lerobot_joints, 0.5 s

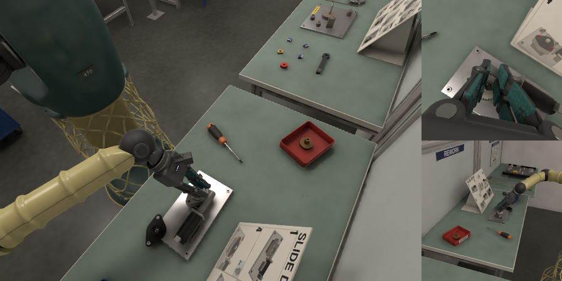R joints 77 40 92 122 46 69 60, 708 4 86, 54 28 -79, 46 -89 0, 16. Torso joints 704. Camera 960 -134 746, -44 36 -83, 71 70 -8
{"j1.pos": 76.9, "j2.pos": 40.3, "j3.pos": 92.1, "j4.pos": 122.3, "j5.pos": 46.2, "j6.pos": 69.3, "j7.pos": 60.1, "grip.pos": 14, "t1.pos": 704.2}

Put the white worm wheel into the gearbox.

{"j1.pos": 76.8, "j2.pos": 40.4, "j3.pos": 91.8, "j4.pos": 122.3, "j5.pos": 45.9, "j6.pos": 68.9, "j7.pos": 60.2, "grip.pos": 0, "t1.pos": 704.0}
